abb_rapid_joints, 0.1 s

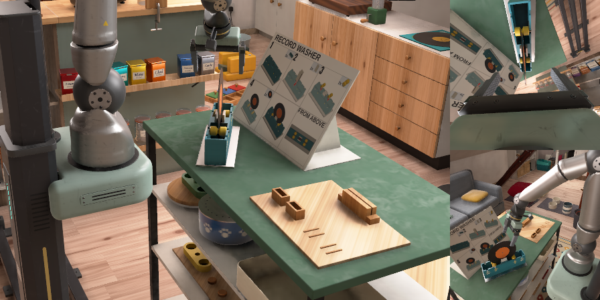R joints 16 -2 26 132 30 37 -70, 405 133 1014, 21 33 -92, -85 52 -1, 110. Torso joints 495. Base. Camera -353 -1351 1555, 42 80 -43, 89 -46 2
MoveAbsJ [16.0,-1.8,26.3,132.5,29.6,36.8,-70.2], vmax, fine, tool0;
g_MoveTo 109.7;
Set_torso [495.3];
Set_base [0.0,0.0,0.0];

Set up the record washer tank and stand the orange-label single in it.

MoveAbsJ [20.9,-8.0,29.5,132.1,31.0,43.6,-70.3], vmax, fine, tool0;
Set_base [0.0,0.1,0.0];
